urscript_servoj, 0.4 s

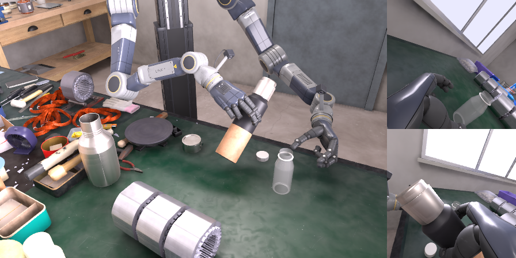R joints 11 40 -58 89 13 -54 52, 563 96 149, 19 46 -87, 94 16 29, 60, tips 15 10 124, 24 84 126, 7 85 125, -10 42 56, -22 42 51. L joints 36 42 -42 40 116 -40 -18, 697 222 82, 33 -91 -26, -94 -34 -1, 77, tips 15 -1 124, 24 -93 125, 6 -93 125, -10 -40 66, -21 -40 60. Torso joints 555. Camera 1317 -234 646, -82 17 -55, 24 97 -5
servoj([0.1838, 0.6985, -1.0101, 1.5516, 0.2318, -0.9374, 0.9096]) # right
rq_move(97) # right
set_thumb([0.015, 0.010, 0.124]) # right
set_index([0.024, 0.084, 0.126]) # right
set_middle([0.007, 0.085, 0.125]) # right
set_ring([-0.010, 0.042, 0.056]) # right
set_little([-0.022, 0.042, 0.051]) # right
servoj([0.6307, 0.7304, -0.7289, 0.7043, 2.0227, -0.7066, -0.3126]) # left
rq_move(50) # left
set_thumb([0.015, -0.001, 0.124]) # left
set_index([0.024, -0.093, 0.125]) # left
set_middle([0.006, -0.093, 0.125]) # left
set_ring([-0.010, -0.040, 0.066]) # left
set_little([-0.021, -0.040, 0.060]) # left
set_torso([0.555])

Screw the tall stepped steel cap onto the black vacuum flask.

servoj([0.2764, 0.5710, -0.9182, 1.6071, 0.1999, -0.8312, 1.0803]) # right
rq_move(136) # right
set_thumb([0.018, 0.043, 0.117]) # right
set_index([0.023, 0.067, 0.124]) # right
set_middle([0.006, 0.067, 0.121]) # right
set_ring([-0.011, 0.043, 0.055]) # right
servoj([0.6311, 0.7298, -0.7291, 0.7053, 2.0224, -0.7063, -0.3124]) # left
rq_move(49) # left
set_index([0.024, -0.093, 0.126]) # left
